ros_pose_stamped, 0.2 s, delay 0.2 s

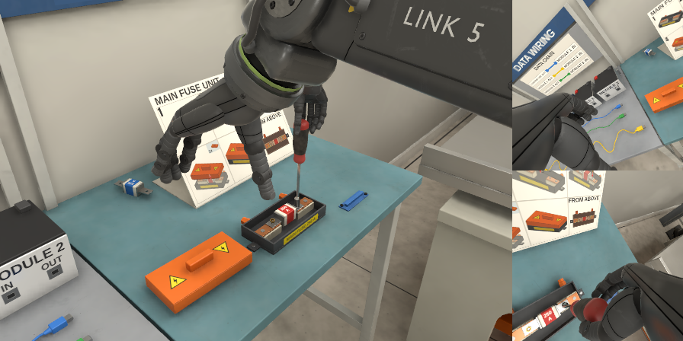R 514 -123 242, -4 38 -93, 10 -92 -38, 32, tips 13 19 104, 17 63 105, 3 63 105, -11 58 102, -23 60 92. L 399 377 425, 0 0 -100, -100 0 0, 81, tips 13 10 103, 18 -89 104, 3 -90 105, -11 -90 102, -24 -88 86. Base. Camera 201 678 648, 40 -76 -51, -89 -46 -1
right_pose: {position: {x: 0.5144, y: -0.1234, z: 0.2418}, orientation: {x: -0.980, y: -0.052, z: 0.011, w: 0.192}}
right_gripper: {position: 0.0317}
right_thumb: {thumb_x: 0.0132, thumb_y: 0.0185, thumb_z: 0.1043}
right_index: {index_x: 0.0174, index_y: 0.0628, index_z: 0.1055}
right_middle: {middle_x: 0.0033, middle_y: 0.0629, middle_z: 0.1050}
right_ring: {ring_x: -0.0109, ring_y: 0.0580, ring_z: 0.1020}
right_little: {little_x: -0.0228, little_y: 0.0596, little_z: 0.0919}
left_pose: {position: {x: 0.3989, y: 0.3769, z: 0.4248}, orientation: {x: 0.707, y: -0.707, z: 0.000, w: 0.002}}
left_gripper: {position: 0.0806}
left_thumb: {thumb_x: 0.0126, thumb_y: 0.0104, thumb_z: 0.1033}
left_index: {index_x: 0.0177, index_y: -0.0890, index_z: 0.1043}
left_middle: {middle_x: 0.0034, middle_y: -0.0895, middle_z: 0.1052}
left_ring: {ring_x: -0.0106, ring_y: -0.0901, ring_z: 0.1021}
left_little: {little_x: -0.0237, little_y: -0.0879, little_z: 0.0857}
base: {forward: 0.0000, left: 0.0000, turn_left: 0.000}

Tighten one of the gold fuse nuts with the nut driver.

right_pose: {position: {x: 0.5145, y: -0.1220, z: 0.2420}, orientation: {x: -0.853, y: -0.486, z: 0.091, w: 0.167}}
right_gripper: {position: 0.0420}
right_thumb: {thumb_x: 0.0122, thumb_y: 0.0122, thumb_z: 0.1043}
right_index: {index_x: 0.0174, index_y: 0.0670, index_z: 0.1054}
right_middle: {middle_x: 0.0033, middle_y: 0.0671, middle_z: 0.1050}
right_ring: {ring_x: -0.0109, ring_y: 0.0670, ring_z: 0.1020}
right_little: {little_x: -0.0228, little_y: 0.0686, little_z: 0.0919}
left_pose: {position: {x: 0.3986, y: 0.3767, z: 0.4250}, orientation: {x: 0.707, y: -0.707, z: 0.000, w: 0.001}}
